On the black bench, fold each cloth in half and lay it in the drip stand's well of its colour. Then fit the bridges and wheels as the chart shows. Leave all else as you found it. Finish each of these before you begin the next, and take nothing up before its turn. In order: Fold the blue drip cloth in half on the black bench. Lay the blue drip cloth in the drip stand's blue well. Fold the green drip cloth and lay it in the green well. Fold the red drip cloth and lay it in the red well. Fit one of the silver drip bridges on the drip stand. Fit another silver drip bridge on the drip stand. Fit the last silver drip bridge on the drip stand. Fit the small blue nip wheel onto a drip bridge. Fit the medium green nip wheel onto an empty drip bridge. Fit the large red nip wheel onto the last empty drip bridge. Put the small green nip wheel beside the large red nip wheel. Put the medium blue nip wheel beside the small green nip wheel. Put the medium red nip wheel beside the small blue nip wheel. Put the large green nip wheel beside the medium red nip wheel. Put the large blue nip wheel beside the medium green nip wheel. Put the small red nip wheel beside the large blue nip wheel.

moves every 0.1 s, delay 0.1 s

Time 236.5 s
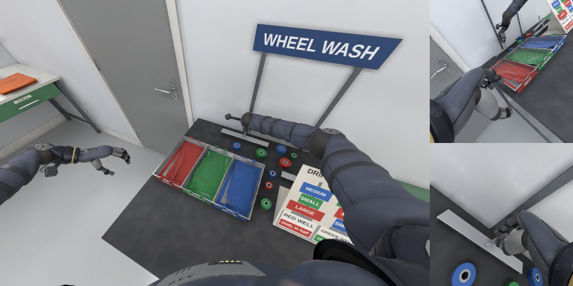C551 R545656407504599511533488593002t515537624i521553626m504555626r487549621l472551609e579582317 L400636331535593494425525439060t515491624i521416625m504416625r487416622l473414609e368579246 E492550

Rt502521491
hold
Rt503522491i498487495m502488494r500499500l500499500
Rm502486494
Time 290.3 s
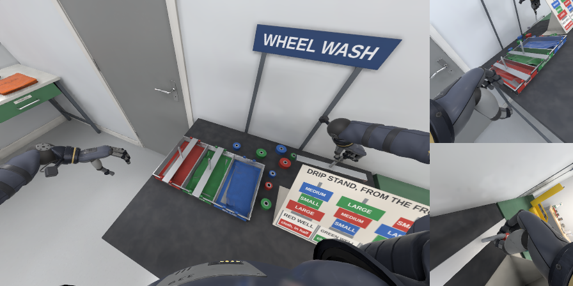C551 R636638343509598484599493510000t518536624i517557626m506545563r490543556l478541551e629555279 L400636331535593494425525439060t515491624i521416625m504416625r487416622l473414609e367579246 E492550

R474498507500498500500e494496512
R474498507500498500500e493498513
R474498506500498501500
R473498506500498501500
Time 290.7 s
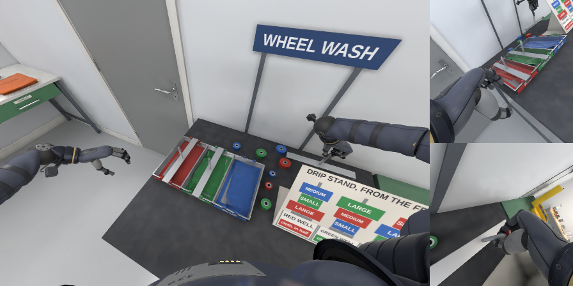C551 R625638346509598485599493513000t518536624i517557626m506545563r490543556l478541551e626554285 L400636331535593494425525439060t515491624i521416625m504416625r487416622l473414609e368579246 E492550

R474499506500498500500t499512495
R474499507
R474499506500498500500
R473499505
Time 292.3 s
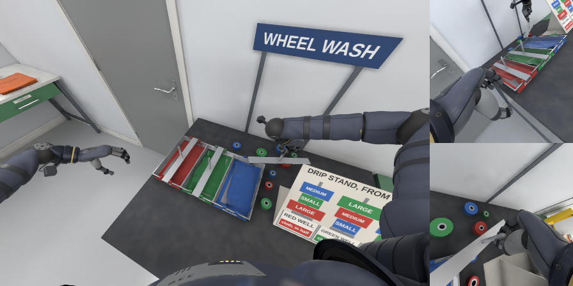C551 R578636351514598489587493549000t516536624i517557626m506545563r490543556l478541551e610555305 L400635331535593494425525439060t515491624i521416625m504416625r487416622l473414609e367578246 E492550

R477499496500490501500e490497508
R478499496500491501500
R480499495500491500500
R482499495501490500500
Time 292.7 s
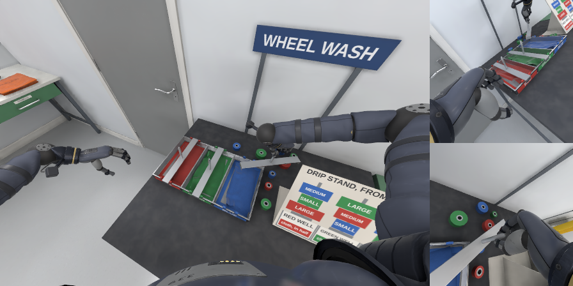C551 R568637349515598491579493561000t516536624i517557626m506545563r490543556l478541551e606555308 L400637331535593494425525439060t515491624i521416625m504416625r487416622l473414609e368579246 E492550

R483500494500490500500
R483499494500490500500
R483499494500490500500
R484500494500490500500
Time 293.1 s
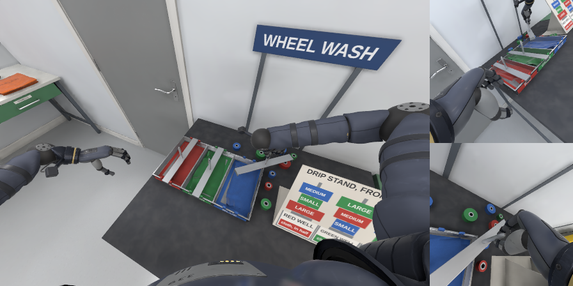C551 R560638347517598494569493572000t516536624i517557626m506545563r490543556l478541551e604556310 L400637331535593494425525439060t515491624i521416625m504416625r487416622l473414609e368579246 E492550

R484500494500490500500
R484499494500490500500e495498504
R485499493500491501500e494497504
R486499493500491501500
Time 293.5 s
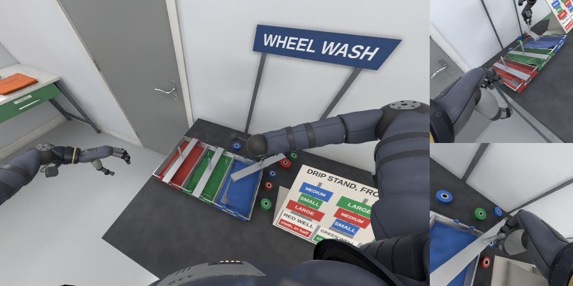C551 R554637344517598496557493582000t516536624i517557626m506545563r490543556l478541551e602555312 L400636331535593494425525439060t515491624i521416625m504416625r487416622l473414609e368579246 E492550

R486499493500490500500
R486499493500490500500t501511497i501487495
R486499492500490500500
R487500492500490500500
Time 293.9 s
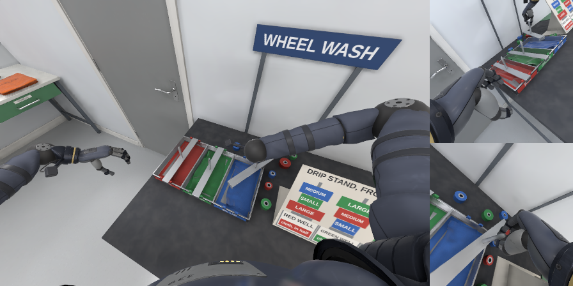C551 R547637341517598499544493589000t516535624i516556625m507545563r490543556l478541551e600555313 L400636331535593494425525439060t515491624i521416625m504416625r487416622l473414609e368579246 E492550

R487500491500490500500
R487500491500490500500
R486500491500491500500e494499504
R486500491500491500500e493497505
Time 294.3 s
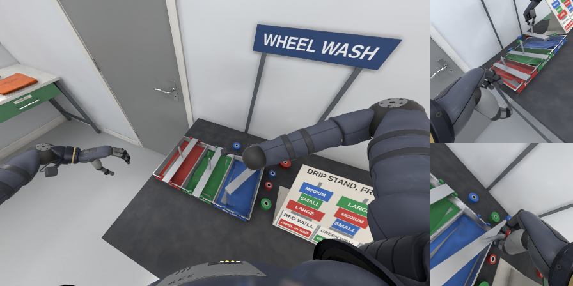C551 R542638338518598502531493595000t517535624i516556625m507545563r490543556l478541551e598556314 L400636331535593494425525439060t515491624i521416625m504416625r487416622l473414609e368579246 E492550

R487500490500490500500
R487500490500490500500
R488500490500490501500
R489502489500490500500
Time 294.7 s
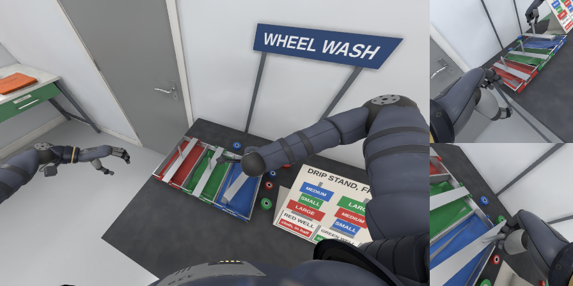C551 R536637333517598504516493598000t517535624i516556625m507545563r490543556l478541551e596555315 L400636331535593494425525439060t515491624i521416625m504416625r487416622l473414609e368579246 E492550

R491503490500492500500
R492504491500493500500
R494506493500495500500
R496508495500497500500t500512496
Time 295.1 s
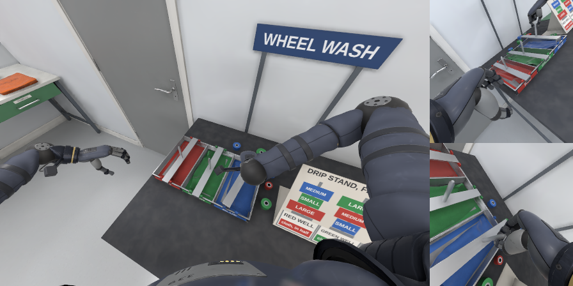C551 R532640330517598506505493600000t517535624i516556625m507545563r490543556l478541551e594557316 L400636331535593494425525439060t515491624i521416625m504416625r487416622l473414609e367579246 E492550

R498505497
hold
hold
R500499500500499500500
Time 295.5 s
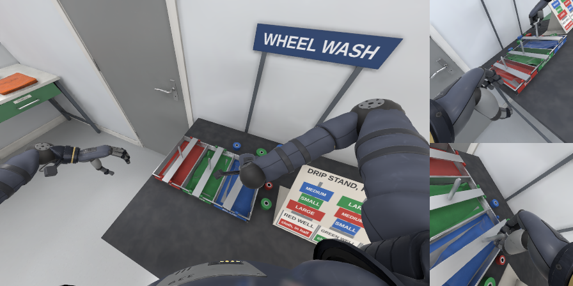C551 R532641329517598506504493600000t516535624i516556625m507545563r490543556l478541551e593558317 L400636331535593494425525439060t515491624i521416625m504416625r487416622l473414609e367579246 E492550

R500500500
R501501500500498500500
R501501500500497500500
R500501500500496500500e506504496
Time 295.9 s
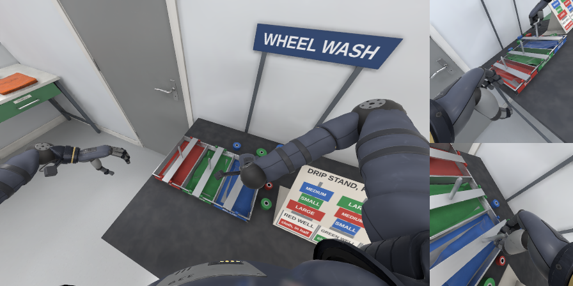C551 R532642329517598507501493600000t516535624i516556625m507545563r490543556l478541551e594558316 L400636331535593494425525439060t515491624i521416625m504416625r487416622l473414609e367579246 E492550

R500501500500497500500e508507495
R501501500500497500500
R500501500500497500500
R500500500500497500500
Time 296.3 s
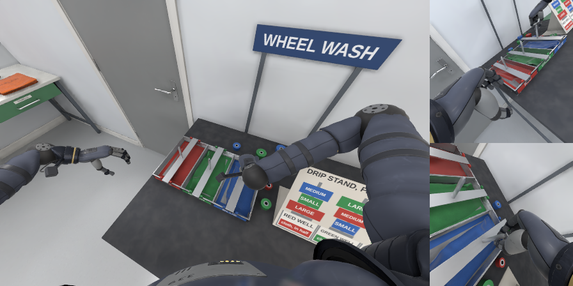C551 R532643329516598507496493600000t516535624i516556625m507545563r490543556l478541551e596561315 L400636331535593494425525439060t515491624i521416625m504416625r487416622l473414609e367579246 E492550

R500500500500497500500
hold
R500500500500499500500
R500500500
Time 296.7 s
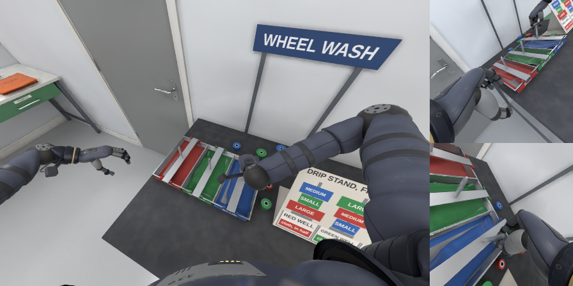C551 R532643329516598508493493600000t516535624i516556625m507545563r490543556l478541551e597560314 L400636331535593494425525439060t515491624i521416625m504416625r487416622l473414609e368579246 E492550

hold
hold
R500500499
R500501499499500500500
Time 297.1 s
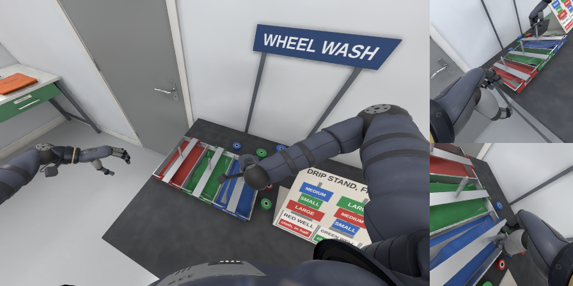C551 R532644329516598508493493600000t516535624i516556625m507545563r490543556l478541551e597560314 L400636331535593494425525439060t515491624i521416625m504416625r487416622l473414609e368579246 E492550

R500502499
R499502499499500501500
R499503499
R500504500500501500500
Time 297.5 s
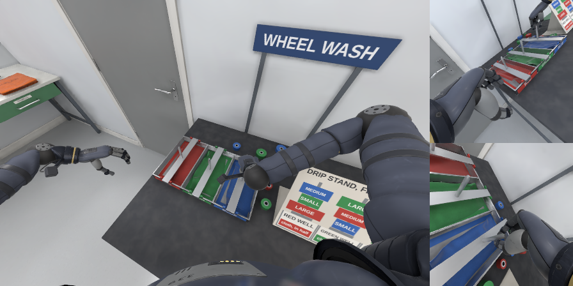C551 R532645329515599507493495600000t516535624i516556625m507545563r490543556l478541551e597561314 L400636331535593494425525439060t515491624i521416625m504416625r487416622l473414609e368579246 E492550

R500504500
R500504500
R500504500t499512496
R500504500
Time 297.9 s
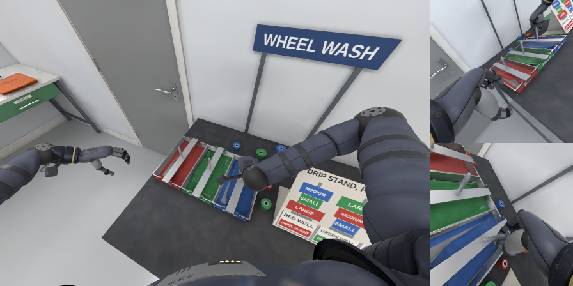C551 R532647329516599507494494600000t516535624i516556625m507545563r490543556l478541551e596563314 L400636331535593494425525439060t515491624i521416625m504416625r487416622l473414609e368579246 E492550

R500503499e505509496
R500503499e505511495
R501502500e505505497
R500502500
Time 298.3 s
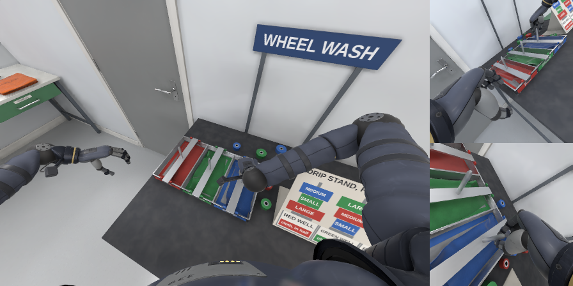C551 R532649329516599506494494600000t515536624i516556625m507545563r490543556l478541551e597566313 L400636331535593494425525439060t515491624i521416625m504416625r487416622l473414609e367579246 E492550

hold
hold
R500499500
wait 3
R500500500t501510497i502489496
Rt501504499i501495499
Rt500499500i500501500
Rt500498500i500502500
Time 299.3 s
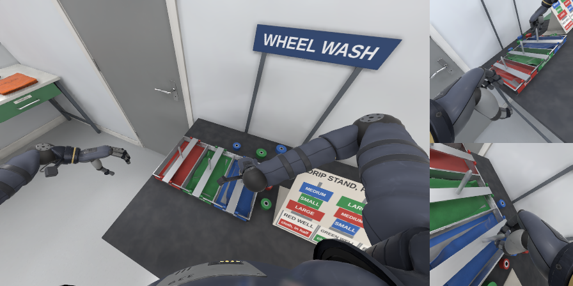C551 R532649329516599507494494600001t515535624i516557626m507545563r490543556l478541551e598566313 L400636331535593495425525439060t515491624i521416625m504416625r487416622l473414609e368579246 E492550

Rt500497500i500503500
Rt500496500i499504500
Rt500490500i499511500m500499504r500499502l500500502
Rt500492500r500498506l500499503
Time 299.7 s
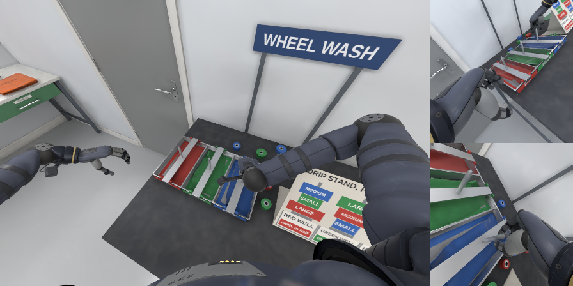C551 R532649329516599507494494600009t515530624i515562626m507545563r490543557l478541551e598566313 L400636331535593494425525439060t515491624i521416625m504416625r487416622l473414609e368579246 E492550

Rm500499508r500499505
Rm500500505r500499503l501498505
Rm500500504r500500502l500499503
Rm500500502r500500502l500500503
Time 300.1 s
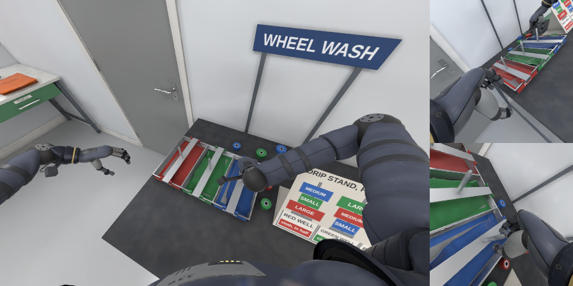C551 R532649329516599507494494600017t515524624i515570626m507544570r490541562l478539556e598566313 L400636331535593495425525439060t515491624i521416625m504416625r487416622l473414609e368579246 E492550

Rm500500502r500500503l500500502
Rm500500502
Rm500500502r500500502
R500498499m500500502l501500501
R500495499r500499501
R500489500r500499501
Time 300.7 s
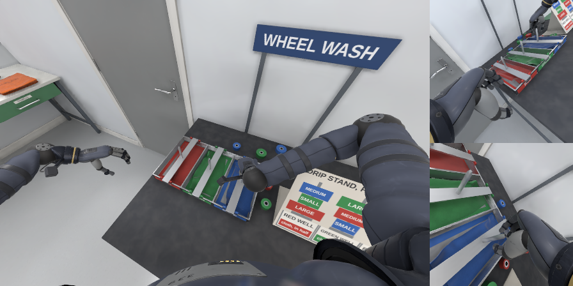C551 R532648329516599507494494600017t515524624i515570626m507543573r490541565l478539559e598566313 L400636331535593494425525439060t515491624i521416625m504416625r487416622l473414609e368579246 E492550

R500484500
R500483500
R500483500
R500484500e504489500
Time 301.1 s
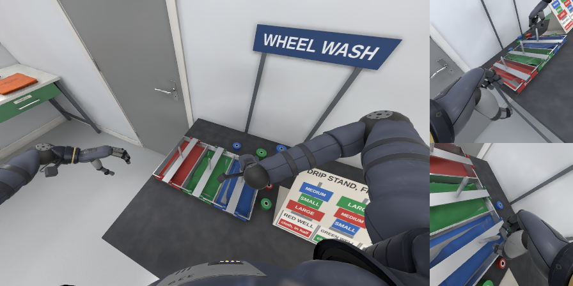C551 R532642329516599507494494600017t515524624i515570626m507543574r490540566l479539559e600562313 L400636331535593494425525439060t515491624i521416625m504416625r487416622l473414609e368579246 E492550

R500486499e502488501
R500490500e503493500
R500493500e502495500
R501496500e501496500
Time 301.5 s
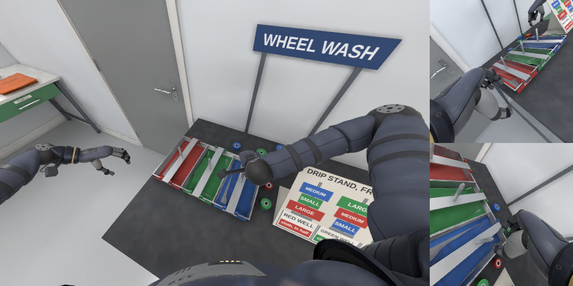C551 R532636329516599506494494600017t515524624i515570626m507543574r490540566l479539559e600559313 L400636331535593494425525439060t515491624i521416625m504416625r487416622l473414609e368579246 E492550

Re501498500
R500500500
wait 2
Rt500498501i500503501m499500503
Rt500488502i502514502m499501516
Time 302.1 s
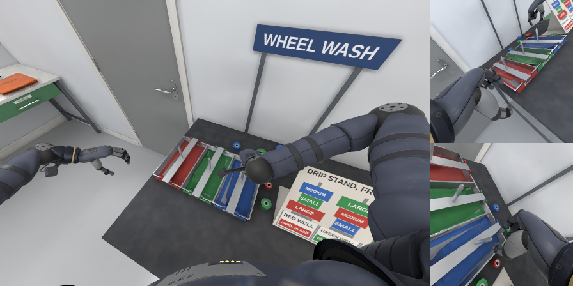C551 R532635329516599507494494600018t515524624i515570626m507543574r490540566l479539559e600558313 L400636331535593495425525439060t515491624i521416625m504416625r487416622l473414609e368579246 E492550

Rt500475501i504526501m498519539
Rt501471499i504527499m499551547
Rt500474497i506522497m500556535
Ri505512497m502545513
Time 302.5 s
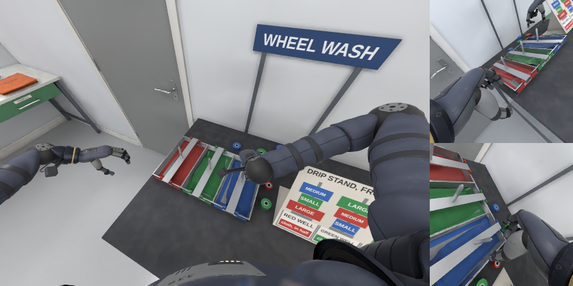C551 R532635329516599507494494600071t515499625i519597627m504572621r490540566l479539559e600558313 L400636331535593495425525439060t515491624i521416625m504416625r487416622l473414609e368579246 E492550

Rt500493498m502522500
Ri502503499m501509499
hold
hold
